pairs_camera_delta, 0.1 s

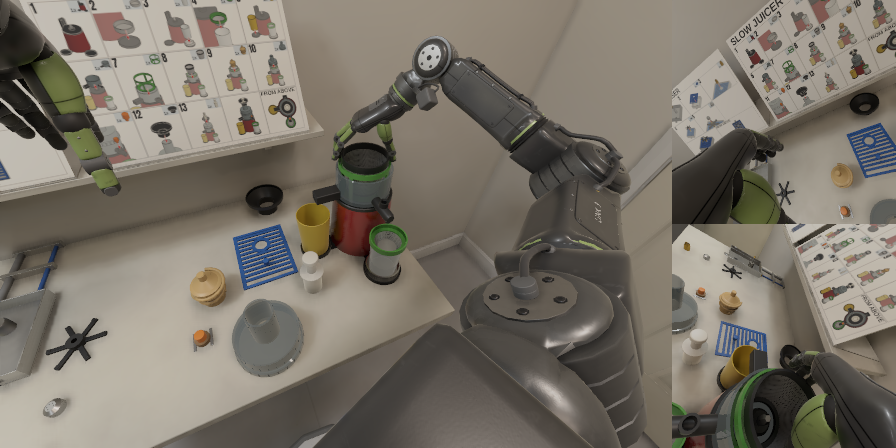R 68 -147 615, 0 69 72, -99 -8 8, 96, tips 3 -12 121, 21 118 117, 2 110 122, -16 106 119, -29 114 95. L -243 -69 277, 0 70 72, 64 55 -54, 96, tips 15 12 123, 21 -106 124, 4 -106 125, -13 -107 122, -28 -104 102. Base. Head -40 46. Camera 605, 0 -70 -72

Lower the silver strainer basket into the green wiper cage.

R: position x=+0 y=+1 z=+1 rotation rx=-0.1 ry=+0.1 rz=+0.0 thumb thumb_x=+0 thumb_y=-3 thumb_z=-1 index index_x=+0 index_y=+4 index_z=-2 middle middle_x=+0 middle_y=+3 middle_z=-2 ring ring_x=+0 ring_y=+3 ring_z=+0 little little_x=+0 little_y=+3 little_z=-3 | L: position x=+0 y=+0 z=+0 | base forward=+0 left=+0 turn_left=+0.0
